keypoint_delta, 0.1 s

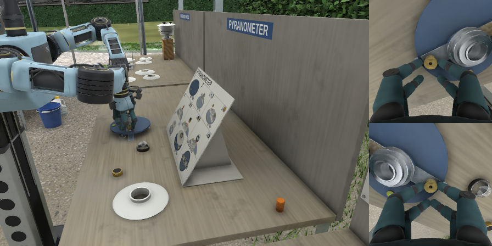R -255 446 985, 1 100 1, 67 0 -74, 21, tips 18 -18 131, 19 19 131, -19 6 127, -19 -7 127. L -283 446 1128, 0 100 0, -29 0 -96, 29, tips 19 23 131, 19 -23 131, -19 -22 131, -19 22 131. Base. Camera 498, -1 41 91, 100 3 0

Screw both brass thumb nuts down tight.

R505503479488498514524499546t500496500i500504500m500504500r500496500 L500500500502500504499500495t500500500i500500500m500500500r500500500 B500500500
